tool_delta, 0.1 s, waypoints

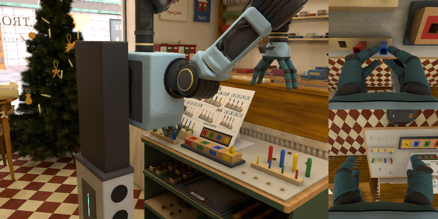R 368 125 953, 0 100 0, -61 0 79, 112, tips 19 -66 131, 19 66 131, -19 66 131, -19 -66 131. L 38 420 1301, 0 100 0, 61 0 -79, 17, tips 19 17 131, 19 -17 131, -19 -17 131, -19 17 131. Base. Camera 481, 0 23 97, 100 -1 0

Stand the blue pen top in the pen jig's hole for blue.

R500500500500500500500 L500500500500500500498t500498500i500501500m500501500r500499500 B500500500
